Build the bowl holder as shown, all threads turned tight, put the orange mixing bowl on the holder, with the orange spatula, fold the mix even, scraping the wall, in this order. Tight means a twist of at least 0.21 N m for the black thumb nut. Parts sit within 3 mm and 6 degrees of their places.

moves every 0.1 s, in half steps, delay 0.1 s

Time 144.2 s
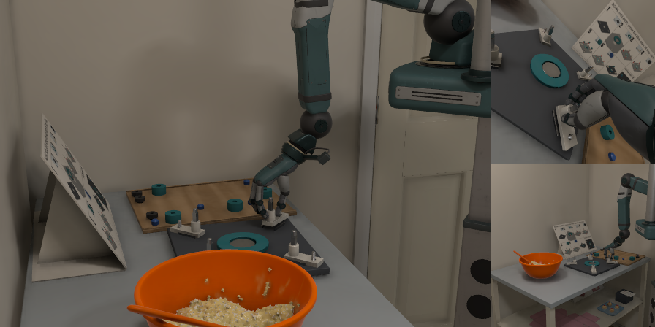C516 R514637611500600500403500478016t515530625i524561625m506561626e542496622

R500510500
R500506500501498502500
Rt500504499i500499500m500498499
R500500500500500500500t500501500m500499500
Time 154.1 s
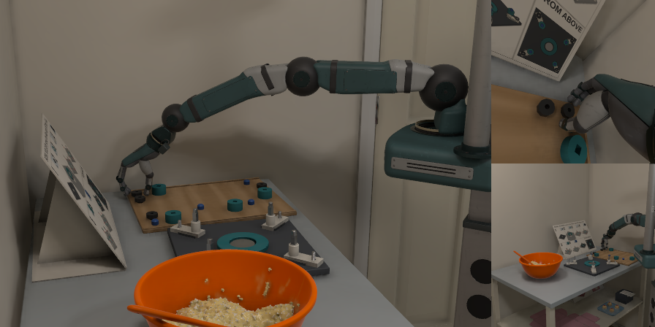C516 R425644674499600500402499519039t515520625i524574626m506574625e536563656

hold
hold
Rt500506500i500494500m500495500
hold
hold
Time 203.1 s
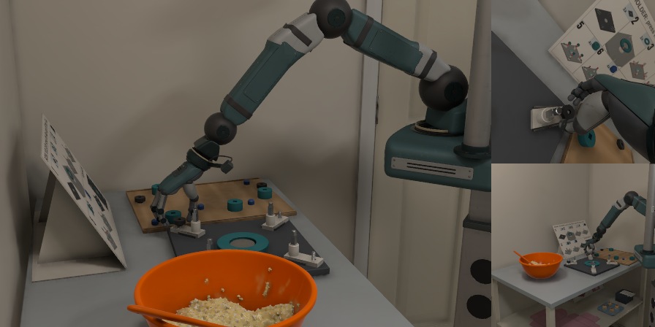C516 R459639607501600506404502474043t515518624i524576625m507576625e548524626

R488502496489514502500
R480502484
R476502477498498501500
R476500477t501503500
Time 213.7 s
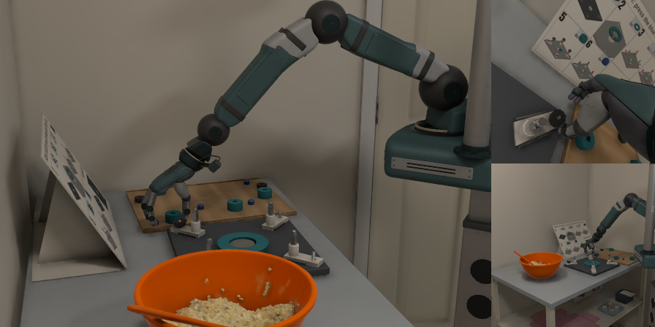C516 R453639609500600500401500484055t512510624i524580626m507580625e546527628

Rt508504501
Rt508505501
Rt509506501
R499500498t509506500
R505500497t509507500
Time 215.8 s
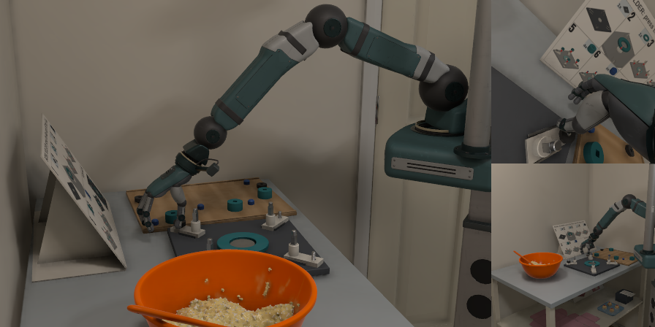C516 R452639601500600500402500480048t518517625i524580626m507580625e545529624

R485498510500502500500t492499499
R487498513t492498500
R490500514t492496500
R495500515501502502500t493495500
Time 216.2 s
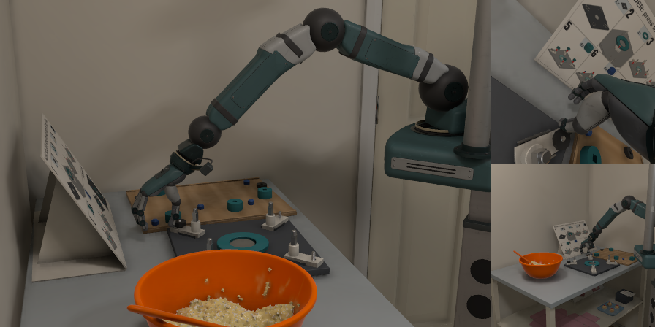C516 R449639603500600500402500482045t516519624i524580626m507580625e544531625

R498502515t496494500
R501500516500502500500t499493500
R502500515500502500500t500493500
R505500516500502500500t501493500
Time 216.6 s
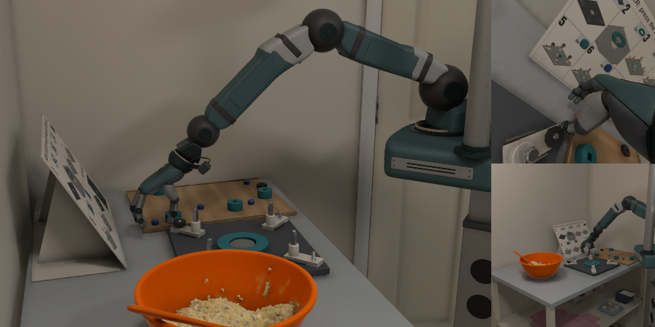C516 R448639606500600500401500483047t511518624i524580626m507580625e543532626

R508500516500502500500t501492500
R511500514500502500500t501492501
R512502511t503493501
R515502509
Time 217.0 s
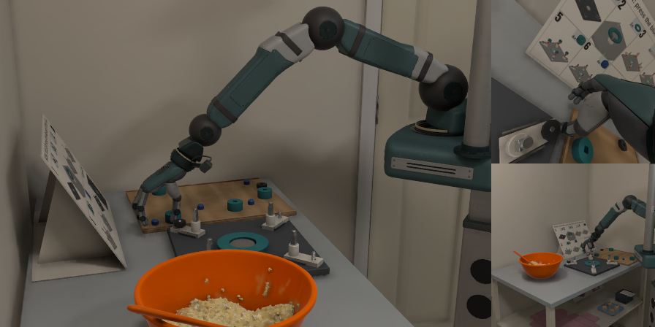C516 R449639609499600500401499484050t511515624i524580626m507580625e544530628

R515500509500502500500t504494500
R507498512t505497500
R501500513t503500500i500499500
R506502506506494501500t502511499i500495499m500496499
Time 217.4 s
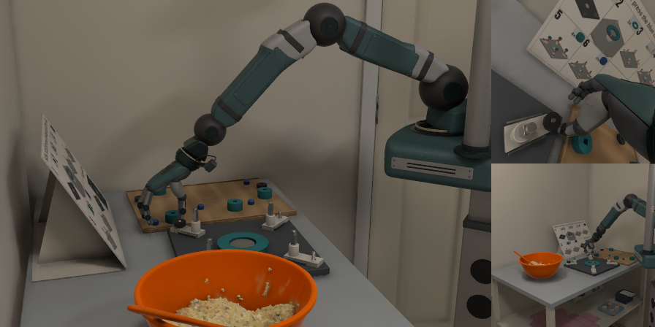C516 R451639611499600500401499485055t514510624i524580626m507580625e545528629

R514502496511484503500t501521498i499491499m500492499
R520500490515476505500t502530494i499486497m499487497
R520500487516474507500t499498500i500501500m500501501
R522500486516474507500t499490502i501504501m500503502
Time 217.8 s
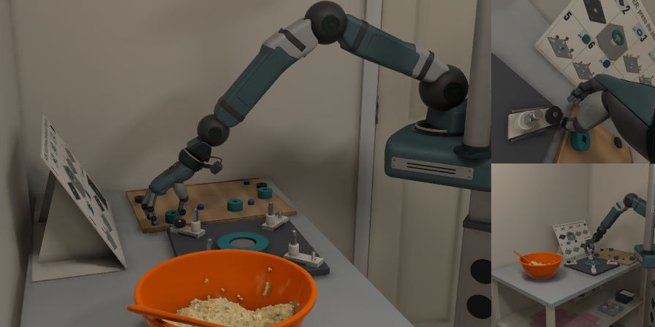C516 R453640611497600507403499475029t516528623i523571624m506572624e545527628

R524502485518472506500t500485503i501505501m500504502
R524502485518472506500t502490502i500500501
R522502486516474507500t501500500i499500500m500499500
R519502488515478505500t501508499i500498500m500497499
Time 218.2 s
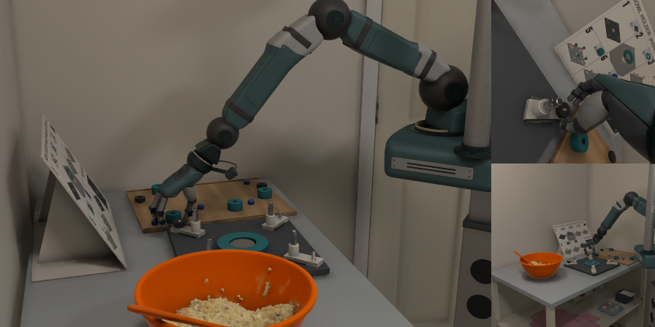C516 R458640608490598518410499457041t515518625i524574625m506574625e547524626

R515502490512482504500t500505500i500499500m500499500
R508500495507490503500t501509498i500496499m500497499
Rt500499500i500499500m500500501
hold
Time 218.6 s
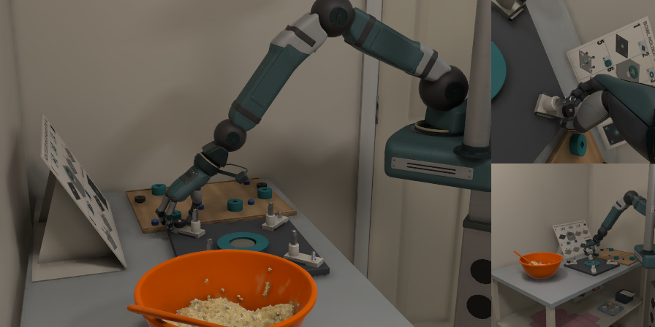C516 R461640607484596524416500445034t515523624i524572625m506573625e549523625

R500500500t499501501i500497501m500496501
Rm500495500
Ri500495500m500494499
Rt500504500i500494500m500494500
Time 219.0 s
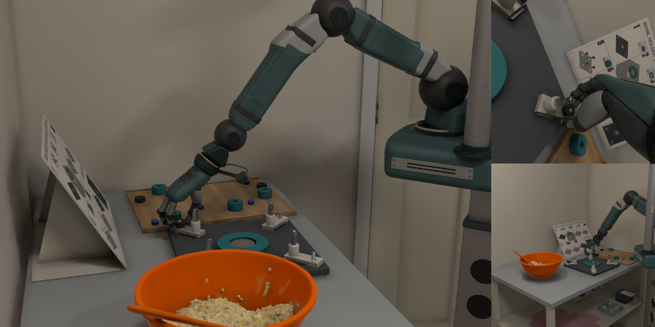C516 R461640607484596524416500445028t515525624i524569626m506568626e549523625

Rt500505500i500494500m500495500
Rt500499500i500499500m500495500
Rt501508498i499495498m500497498
Rt502521493i498489496m500491495
Rt503529489i498485495m500488494
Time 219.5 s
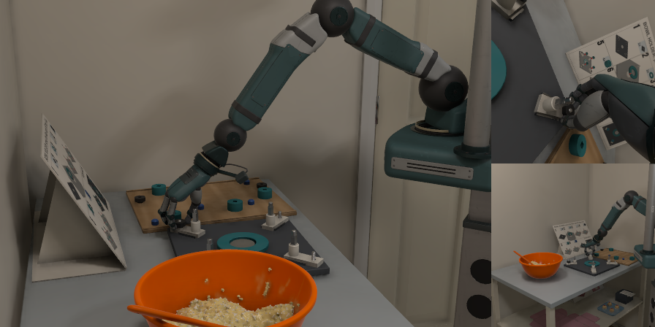C516 R460640607484596524416500446023t515526624i524565626m506564625e549523625

Rt502524492i499488496m500490496
R500500500497504499500t502522493
R498498501490514495500
R499498503483524492500
R498498504479528489500
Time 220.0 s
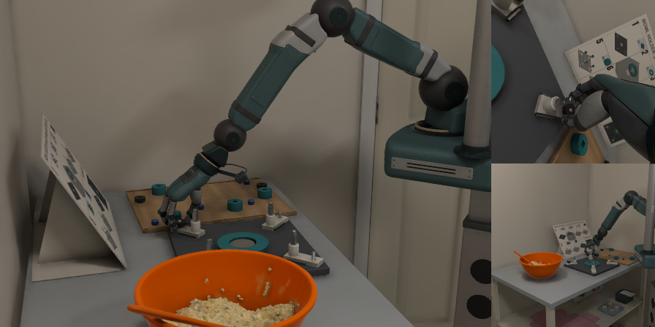C516 R461640607486597522414499449021t515528624i525564625m507564625e548523625

R498498504479530489500
R498498504479530492500t505522493i497489497
R498498504478530495500t506525491i497488496m499489495
R499498503478532495500t507528489i497486495m499487494
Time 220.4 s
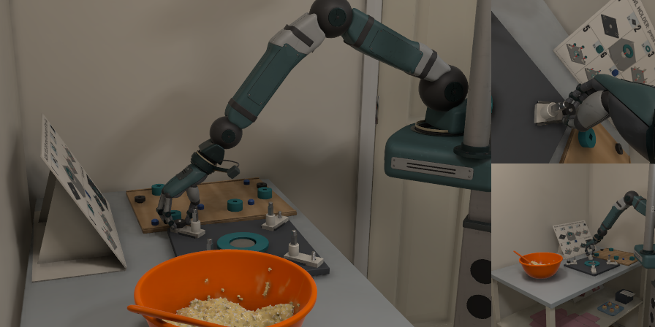C516 R460640607497600507404499471021t513528624i524564625m507564625e548523626

R499500503478532495500t507532487i497484494m499486494
R499500503479530497500
R500498504478530499500
R500500504478530499500
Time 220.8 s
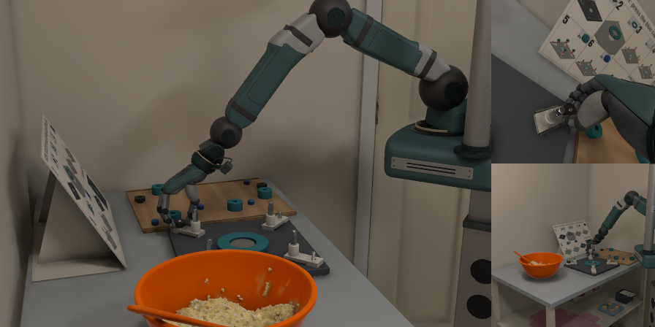C516 R460640607500600494400500490020t513529624i524564625m506564624e548523627

R499500503480528498500
R499500503488516500500
R500498500496506500500
Rt510532487
